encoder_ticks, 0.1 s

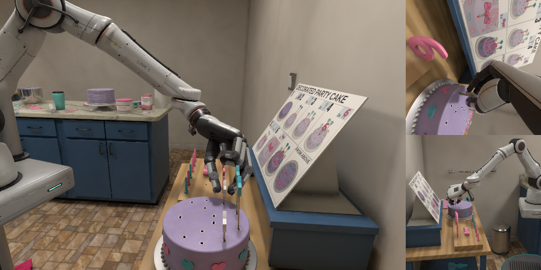R joints -33 32 96 -88 57 40, 705 184 1010, 16 -67 -73, 97 23 0, 15, tips 21 47 177, 34 83 178, 9 84 178, -14 58 88, -30 57 80. Torso joints 571. Camera 827 -350 1306, -32 91 -28, 94 33 2
1674,2414,3140,1047,2694,2500,15,21,47,177,34,83,178,9,84,178,-14,58,88,-30,57,80,571

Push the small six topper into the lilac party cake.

1675,2414,3140,1047,2694,2500,18,22,46,176,34,86,178,9,85,178,-14,58,91,-30,56,82,571
